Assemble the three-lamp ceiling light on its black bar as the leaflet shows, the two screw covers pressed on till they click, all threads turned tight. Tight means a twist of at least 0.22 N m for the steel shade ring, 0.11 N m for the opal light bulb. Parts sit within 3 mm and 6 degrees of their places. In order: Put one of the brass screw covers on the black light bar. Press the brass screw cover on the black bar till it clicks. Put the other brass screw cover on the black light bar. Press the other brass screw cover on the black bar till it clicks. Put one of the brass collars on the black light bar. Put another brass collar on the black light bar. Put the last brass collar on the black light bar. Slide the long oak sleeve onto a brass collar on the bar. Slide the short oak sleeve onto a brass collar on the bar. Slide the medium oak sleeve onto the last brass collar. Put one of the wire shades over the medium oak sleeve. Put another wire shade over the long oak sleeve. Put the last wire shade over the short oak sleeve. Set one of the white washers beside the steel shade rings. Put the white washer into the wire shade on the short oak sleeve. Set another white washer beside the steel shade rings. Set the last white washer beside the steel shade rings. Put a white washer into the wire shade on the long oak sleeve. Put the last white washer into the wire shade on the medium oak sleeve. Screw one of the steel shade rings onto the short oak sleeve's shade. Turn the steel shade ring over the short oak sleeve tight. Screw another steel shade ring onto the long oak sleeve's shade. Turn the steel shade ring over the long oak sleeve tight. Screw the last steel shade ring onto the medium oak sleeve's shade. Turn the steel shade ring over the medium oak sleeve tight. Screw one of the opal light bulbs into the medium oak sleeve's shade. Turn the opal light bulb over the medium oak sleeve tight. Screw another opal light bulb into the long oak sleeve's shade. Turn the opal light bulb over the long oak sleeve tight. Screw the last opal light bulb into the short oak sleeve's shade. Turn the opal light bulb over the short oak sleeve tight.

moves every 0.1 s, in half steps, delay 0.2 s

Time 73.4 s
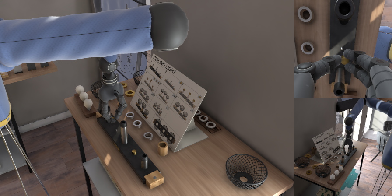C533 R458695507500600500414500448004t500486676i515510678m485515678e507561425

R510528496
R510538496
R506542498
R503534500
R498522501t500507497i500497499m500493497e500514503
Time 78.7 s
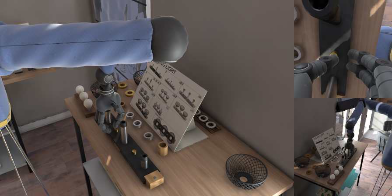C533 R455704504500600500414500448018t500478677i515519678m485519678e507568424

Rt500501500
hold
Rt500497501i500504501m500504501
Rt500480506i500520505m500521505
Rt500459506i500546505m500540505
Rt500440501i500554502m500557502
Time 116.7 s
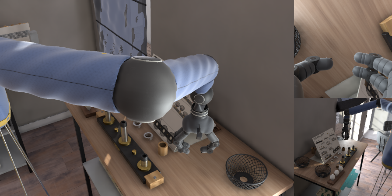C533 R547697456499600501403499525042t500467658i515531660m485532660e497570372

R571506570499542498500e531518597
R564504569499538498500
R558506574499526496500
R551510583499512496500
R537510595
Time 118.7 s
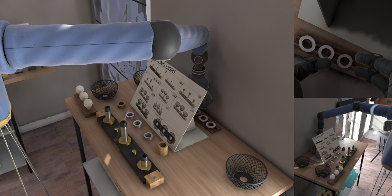C533 R553703541500600500422500563044t500466659i515532660m485532660e505580452

R466486558
R467486557e484484561
R469486559e481476567
R472484559e480490562
R474490552
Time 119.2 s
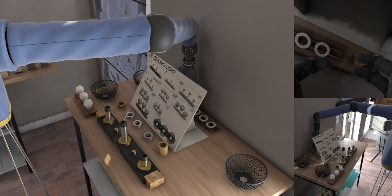C533 R544700558500600500422500563044t500466659i515532660m485532660e501576466

R478494542
R484498527
hold
hold
R497496500
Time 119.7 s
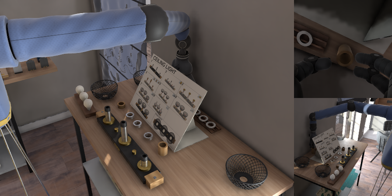C533 R539699569500600499422500563044t500466659i515532660m485532660e498576474

hold
hold
R497520500
R497542500
R496544501
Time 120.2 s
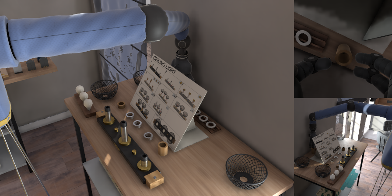C533 R539700569500600500422500563044t500466659i515532660m485532660e498577475

R496530501
R496514501
hold
hold
Rt500505500i500496500m500496500
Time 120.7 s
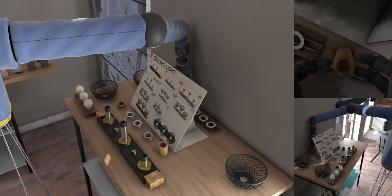C533 R539708569500600500422500563044t500466659i515532660m485532660e497582476

R497498500t500506500i500495500m500495500
Ri500495500
Rt500504500i500495500m500495500
Rt500498500i500495500m500501500
Ri500499500m500501500
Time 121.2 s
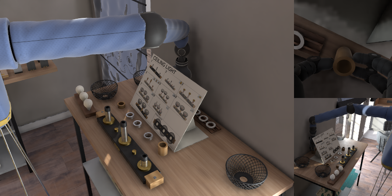C533 R539708569500600500422500563034t500471659i515527660m485528660e497582476

Rt500501499i500499499m500498499
Rt500505497i500498498m500495498
Rt500504499i500498499m500496499
Rt500502499
Rt500502499i500498499
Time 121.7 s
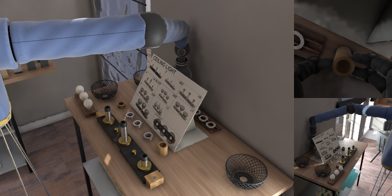C533 R539708569500600500422500563033t500471658i515526659m485527660e497582476

Rt500503499i500497499m500497499
hold
R497494500t500505499i500496499m500495499
R499482490
R503468479
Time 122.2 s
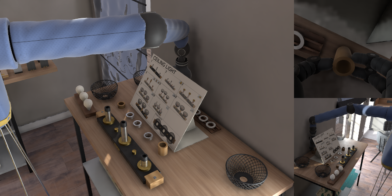C533 R539708569500600500422500563032t500471658i515526659m485527660e497582476

R514464461i500496499
R522470446501500502500e516482457
R527478440
R528484441
R530486445
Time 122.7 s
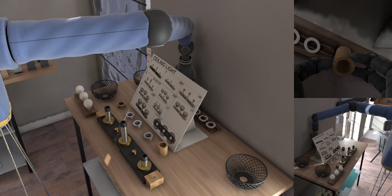C533 R544701557500600500422500563032t500471658i515525660m485527660e502577464

R529490448
R529492448
R531494444
R531496444e508498472
R533496443
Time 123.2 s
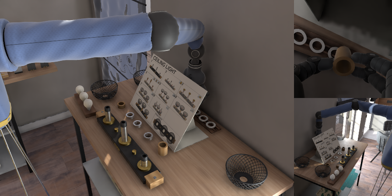C533 R554699541500600500422499563032t500471658i515525660m485527660e505575451

R533496443
R531498441
R531496441
R533494440
R531494441499500498500
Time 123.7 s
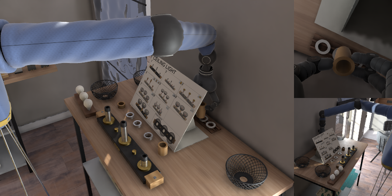C533 R563699526499600500422499563032t500471658i515525660m485527660e506574440

R531494441
R530494440e502500475
R529494438e503498473
R531494431e502502469
R532494424e503504463
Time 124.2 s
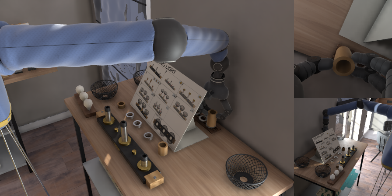C533 R572699509500600500422500562032t500471658i515525660m485527660e507572430

R525492412e502498448
R513486402
R487474400
R461468409
R440462422m500495498
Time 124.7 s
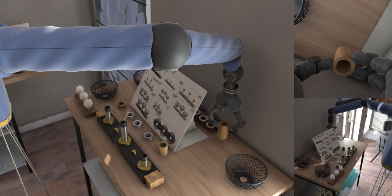C533 R577696484500600500422500563032t500471658i515525660m485527660e507569409

R428462435498498501500t500506498i500495498m500494497e481478408
R425462446498486501500m500493497e480476422
R421464455498472501500t500507498i500494498e480480430
R414462461500464503500e477482430
R406458468500460503500e475478434
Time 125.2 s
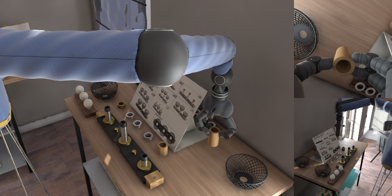C533 R558687466501600500416501554032t500472658i515525660m485527660e500562382

R400456473498458501500e475480440
R397456478497458503500e477484449
R395458485498456504500e478488453
R397460494500458503500e479484460
R394462499500458503500
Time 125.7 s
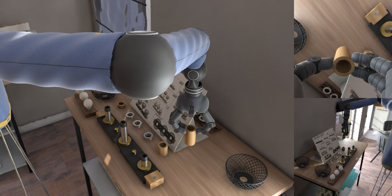C533 R532676459501600500402501517032t500472658i515525660m485527660e493556364

R392464509498458504500
R393470523497458503500
R395478535497456503500e507486515
R400486549500456503500e514482538
R405494561500458503500
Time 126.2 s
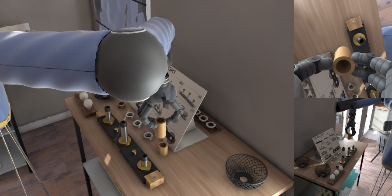C533 R503668463501600500403501477032t500472658i515525660m485527660e490552361

R410502570498462501500
R414508575500468503500e531494582
R420510572500482503500e529498583
R426512564e525502578
R442514550501498502500e518508558
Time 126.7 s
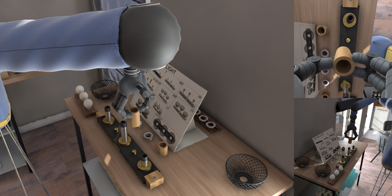C533 R480669481501600499414500449032t500472658i515525660m485527660e498548382

R461514534e511510538
R479508515
R491500505
hold
hold
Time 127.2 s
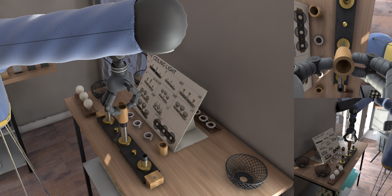C533 R471672489500600500414500448032t500472658i515525660m485527660e502549394

hold
hold
R497504500
R499510498
R499514498
R497516500
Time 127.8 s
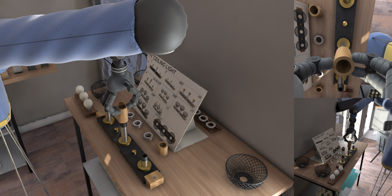C533 R471673489500600500415500448032t500472658i515525660m485527660e502550393

R496528501
R496540501
R498554501e507536502
R498564501e507540508
R497568500t500506498i500495498e507544502
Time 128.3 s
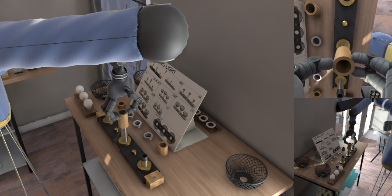C533 R471682489500600500414500448032t500472658i515525660m485527660e503556396

R497560500t500505498m500494497e504546502
R496544501m500493497e503536500
R496530501t500506498e502526499
R497512500e500510494
hold
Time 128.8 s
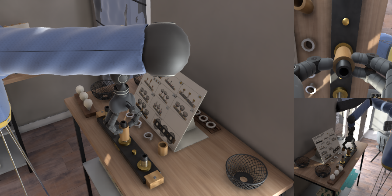C533 R471698488500600500415499448032t500472658i515525660m485527660e505566399

hold
R496498501
Rt500505499i500496499m500495498
Rt500502499i500499499m500498499
Rt500499500i500501500m500501500
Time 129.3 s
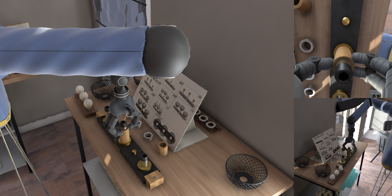C533 R471699488500600500415500448032t500472658i515525660m485527660e505566398

Rt500498500i500502500m500502500
Rt500497500i500503500m500503500
Rt500495500i500505500m500504500
Ri500506500m500504500
Rt500498500i500504500
hold
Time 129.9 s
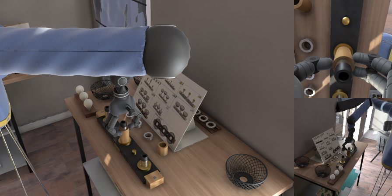C533 R471699488500600500415500448040t500467659i515529660m485530660e505566398

hold
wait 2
R498492501
R497472500
R497450503
R495428510
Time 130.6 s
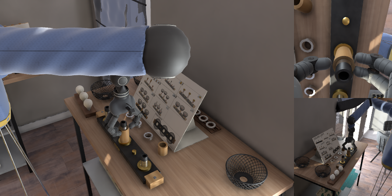C533 R471697488500600500415500448044t500466659i515532660m485532660e505564398

R493416519e494448502
R491430550500490500500e500452537
R487454580498480501500e507470573
R485488595497476500500e511492599
R486514600499474498500e509508606
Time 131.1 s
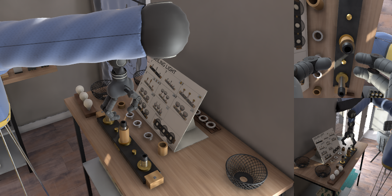C533 R470680499500600500419500442044t500466659i515532660m485533660e505553406

R483528599500472500500e507518603
R483528597500472500500e503518598
R483526594502474499500e497518595
R483528597502474499500e494524595
R481530598502474499500e492524592
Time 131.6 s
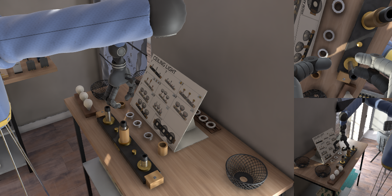C533 R466687528500600499438499422044t500466659i515532660m485533660e505556437

R484528598502474499500e486522591
R484530598502474499500e484522588
R485532595503474500500e479526586
R484538585503476500500
R488542571503478497500
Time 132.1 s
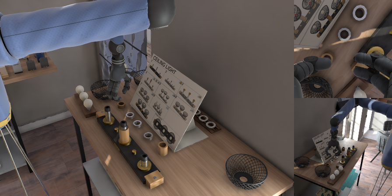C533 R462697555499600499460499409044t500466659i515532660m485533660e501561465

R492544546503486497500
R496538522
R497522505
R496504501502500499500
hold
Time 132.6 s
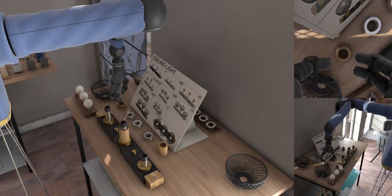C533 R461706564500600500467500406044t500466659i515532660m485533660e497569476

hold
R498516501
R500534500
R500546500
R500546500
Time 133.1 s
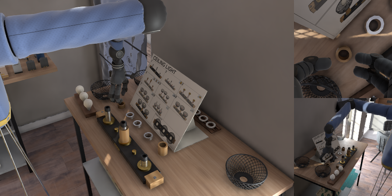C533 R461711564500600500468500405044t500466659i515532660m485533660e497572477

R497536500e498524510
R497524500
R498508501
hold
hold
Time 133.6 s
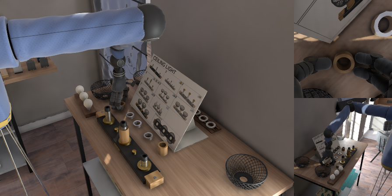C533 R461719564500600500467500405044t500466659i515532660m485533660e496577478

Rt500507500i500495500m500495500
hold
Ri500495500m500495500
Rt500501500i500495500m500495500
R497498500t500499499i500499499m500499499
Rt500502498i500497498m500497498
